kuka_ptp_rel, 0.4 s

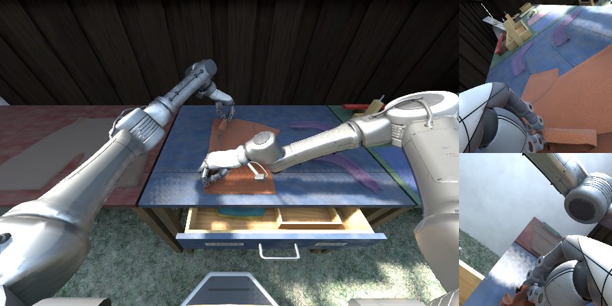R joints 82 50 -104 120 -11 0 86, 453 72 847, 0 39 -92, 0 92 39, 0, tips 19 53 130, 28 61 136, 7 61 136, -11 54 131. L joints 77 20 -38 49 86 -80 -48, 791 20 881, 0 -2 -100, -10 99 -2, 0, tips 19 -52 131, 27 -63 136, 5 -60 135, -11 -55 131. Torso joints 601. Base. Head 0 45. Camera 138 -1 1301, 70 0 -71, 0 -100 0

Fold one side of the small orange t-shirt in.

R: PTP_REL {A1 -7.10, A2 0.99, A3 4.78, A4 -0.77, A5 -1.76, A6 1.66, A7 -3.08}
L: PTP_REL {A1 -0.85, A2 -2.77, A3 -0.62, A4 -2.97, A5 -1.20, A6 2.42, A7 -1.75}
